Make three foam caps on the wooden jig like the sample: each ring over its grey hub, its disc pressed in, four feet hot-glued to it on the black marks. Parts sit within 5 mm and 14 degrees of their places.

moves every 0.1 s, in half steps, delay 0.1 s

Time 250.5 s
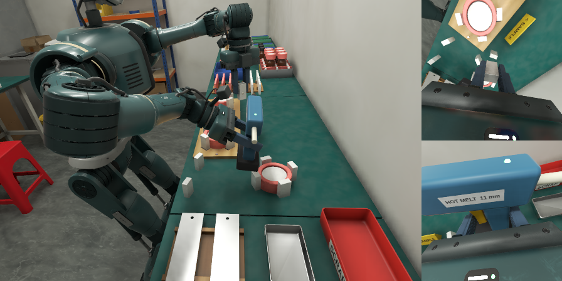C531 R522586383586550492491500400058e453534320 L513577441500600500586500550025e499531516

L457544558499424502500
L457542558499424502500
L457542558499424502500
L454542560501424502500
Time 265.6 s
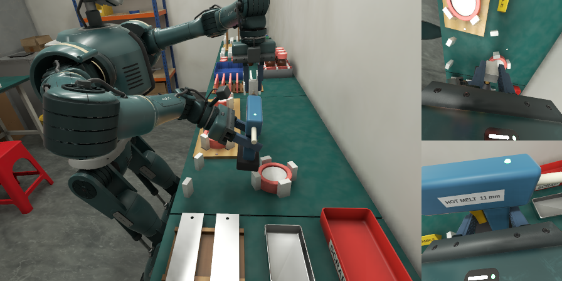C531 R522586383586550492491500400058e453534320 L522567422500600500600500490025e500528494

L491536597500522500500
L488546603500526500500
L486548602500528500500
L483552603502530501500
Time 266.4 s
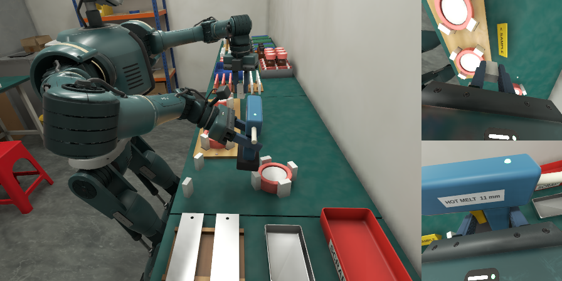C531 R522586383586550492491500400058e452534320 L517586466500600499588499452025e490542540

L484550601502530501500
L483552603502530501500
L486552602500530500500
L487556590500528500500
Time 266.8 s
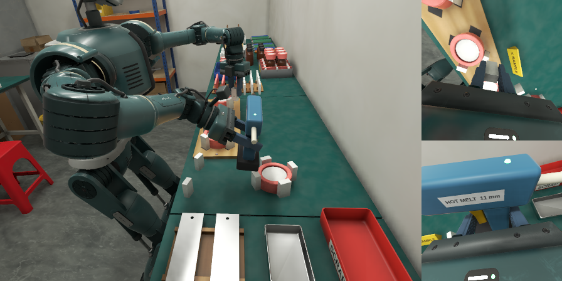C531 R522586383586550492491500400057e452534320 L513598489500600500574500433025e475546558

L490562574502522499500
L493568546502514499500
L498570520
L500556506
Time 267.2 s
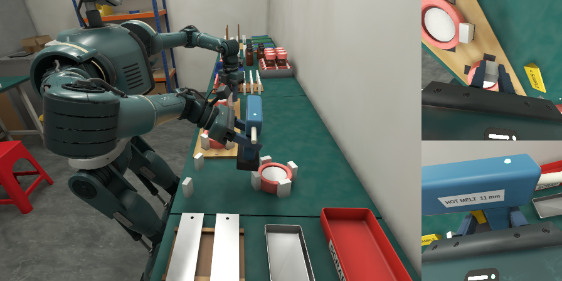C531 R522586383586550492490500400057e453534320 L511612503500600500564500423025e467550563

L500538500500500500500
L500528500
L500524500
L500514500
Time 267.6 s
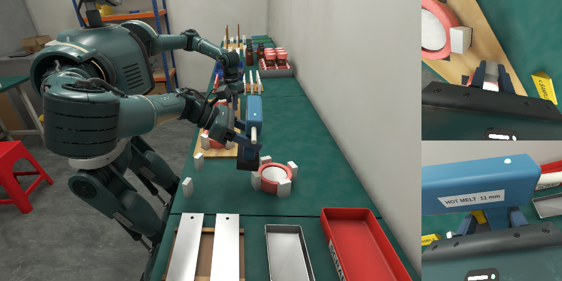C531 R522586383586550492490500400057e453534320 L511621503500600500564500423025e467553563

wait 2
L498498499
hold
L495496495
L493498490
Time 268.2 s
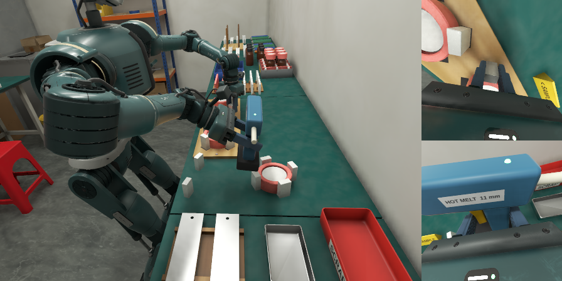C531 R522586383586550492491500400057e453534320 L511622503500600500564500423025e467553563

L493500490
L493500494
hold
hold
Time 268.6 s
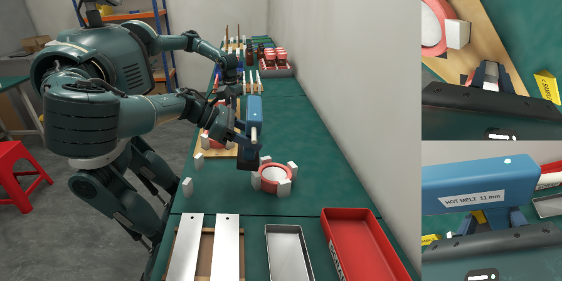C531 R522586383586550492491500400057e453534320 L510622501500600500563500423025e468553563

hold
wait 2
L500500500500500500521
hold
hold
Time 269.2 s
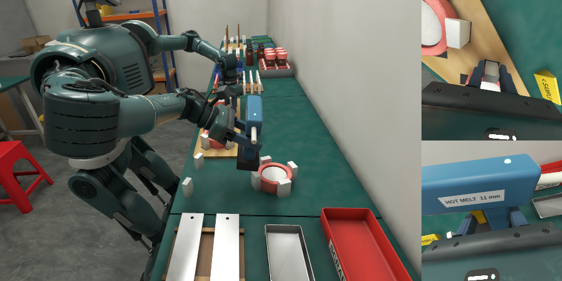C531 R522586383586550492490500400057e453534320 L510622501500600500564500423040e468553562

hold
hold
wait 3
R493490473500508500500 L498468499e499482504
R485482442500516500500 L497438495500502500500
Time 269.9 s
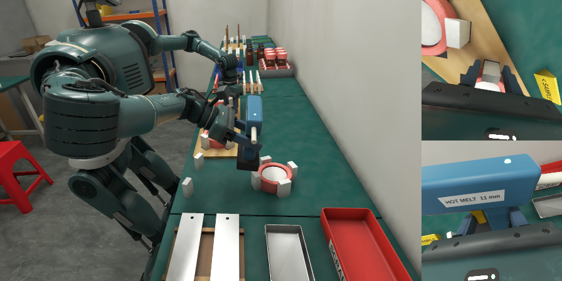C531 R521586381586550490488500401057e451534319 L510619501500600500564500423046e468551563

R479476419500520500500 L491424474499508498500
R477474411500524500500 L483428450497514497500
R478474409500526500500 L475456420496522499500
R476474408500526500500 L468486393494528498507
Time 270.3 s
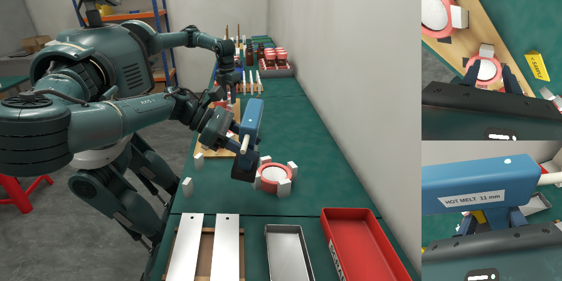C531 R517580361583550475471500404058e435535312 L506605490502600498555497416046e473548559

R475474410500526500500 L464500384495530496500
R477474412500524500500 L463500381493532496500e567504425
R481478426500520500500 L463500381492532498500e564502420
R485482444500516500500e462506496 L462500383492532498500e558510410
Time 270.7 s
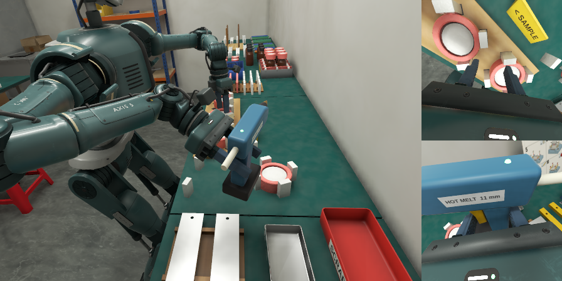C531 R512575343577550461455500411058e420539308 L498605464503600493533492406053e487550543

R492490471 L464498384492532498500
R498496493501504498508 L464498384492532498500
L462500383492532500500
R499498502500500500500 L462500383492532500500
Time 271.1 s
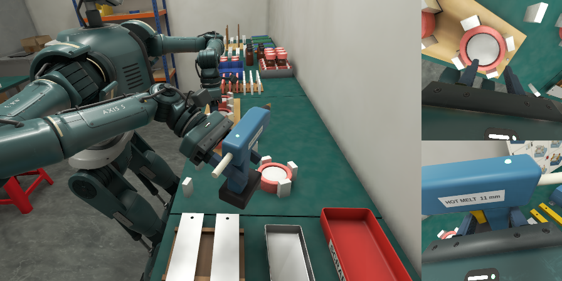C531 R511574339575550457450500413058e418539308 L490605438501599487509487401053e498552520

L462500383492532500500
L462498383490530499500
L462498383489530501500
L463500386491532502500
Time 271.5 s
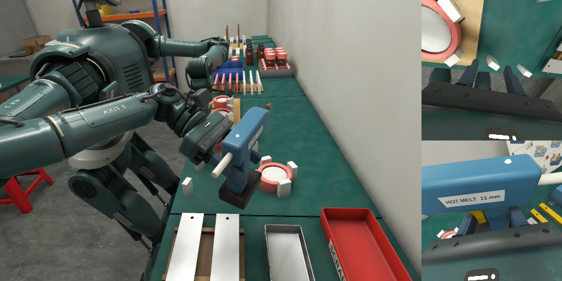C531 R511574339575550457451500413058e418539308 L482605412497598481485480403053e500554496

L464498390492532500500
L465498395494528500500
L472500415493522502500
L481500441493516502500
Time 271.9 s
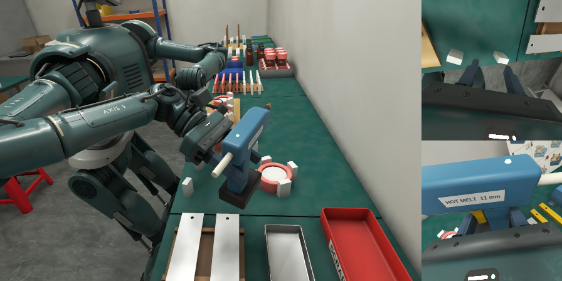C531 R511574339575550457451500413058e418539308 L474604389491597477465476410053e496555475

L492498469496508501500
hold
L500500500500500500500
hold
L500504500
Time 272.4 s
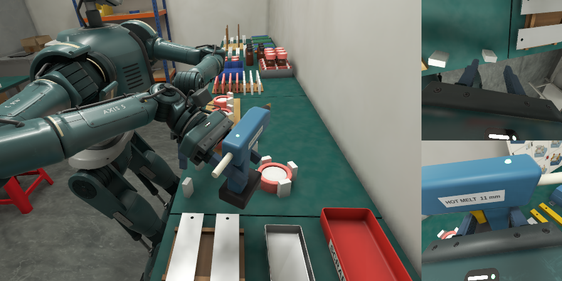C531 R511574339575550457451500413058e418539308 L473604385489597476462474411053e495555472

L499528498
L497556495
L494570490
L494570486
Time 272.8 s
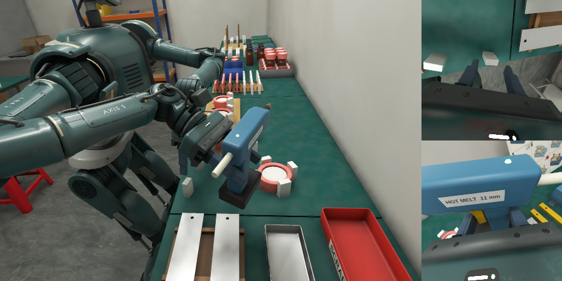C531 R511574339575550457451500413058e418539308 L472613384489597476462474411053e493560471

L494558486
L496542491
L497522495
hold
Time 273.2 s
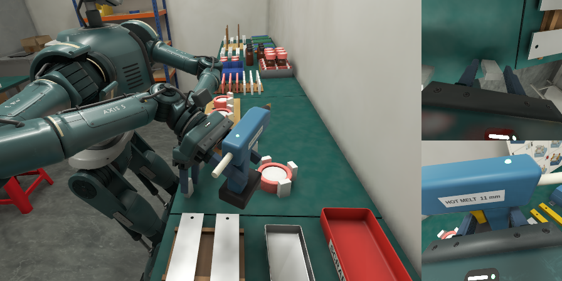C531 R511574339575550457451500413058e418539308 L471624382489597476462474411053e491564468

L500500500
hold
L500500500500500500496
hold
L499500502500500500496
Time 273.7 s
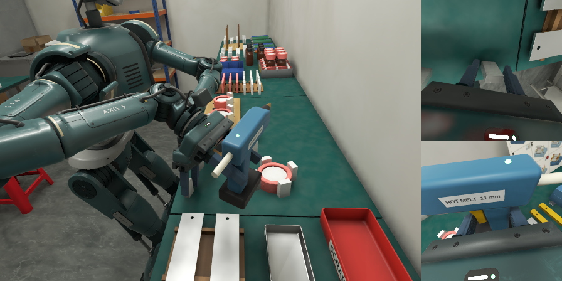C531 R511574339575550457451500413058e418539308 L471625381489597476462474411049e491565468

hold
L500500500500500500496
hold
L500500500500500500496
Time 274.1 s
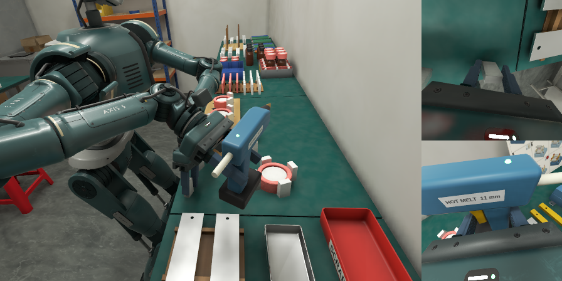C531 R511574339575550457451500413058e418539308 L471625381489597476462474411042e491565468

hold
L500500500501500498496
hold
L500498500500500500496
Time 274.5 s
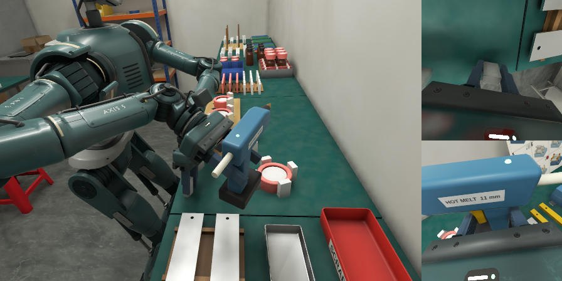C531 R511574339575550457451500413058e418539308 L471625381490597477461475411034e491564468

hold
L500500500500500500496
hold
L499500502500500500496
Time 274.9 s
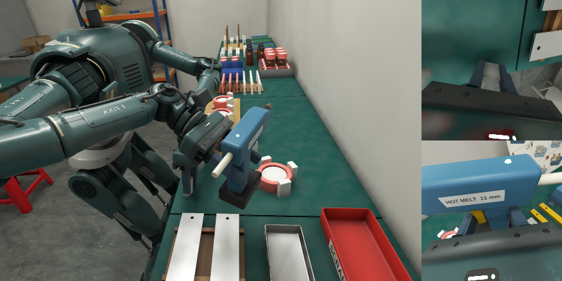C531 R511574339575550457451500413058e418539308 L471625381490597477461475411029e491564468

hold
L500500500500500500496
hold
hold
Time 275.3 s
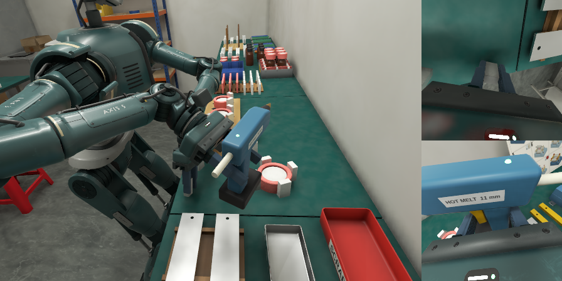C531 R511574339575550457451500413058e418539308 L471625381490597477461475411025e491564468

L498472499
L499440502
L507418506500494500500
L515406513502484501500
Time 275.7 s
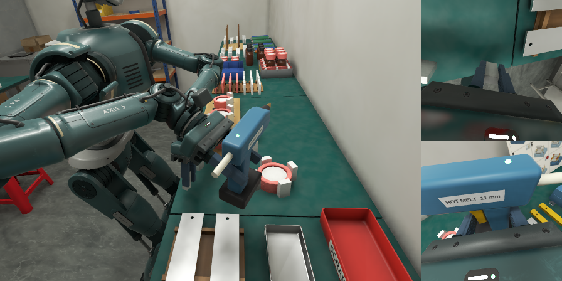C531 R511574339575550457451500413058e418539308 L472613382490597476463475411025e493559469

L535412531504464499500e518460524
L555428549507444498500e522464541
L569440559510432501500
R501498504500498500500 L572448562510428503500
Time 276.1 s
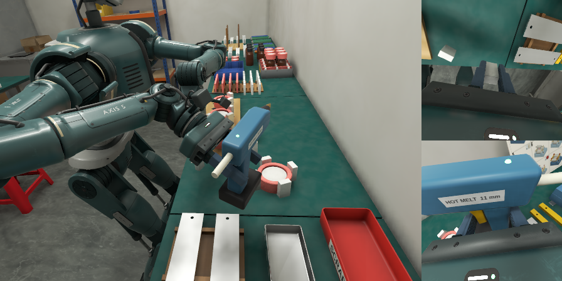C531 R511574339575550457451500413058e418539308 L483596391500598480500480402025e497549476

R507506527500492500500 L571450564510428503500
R515514556500484500500 L571448564510426503500
R520518578500480500500 L570450563511428505500
R521522589500476500500 L567450565509428507500
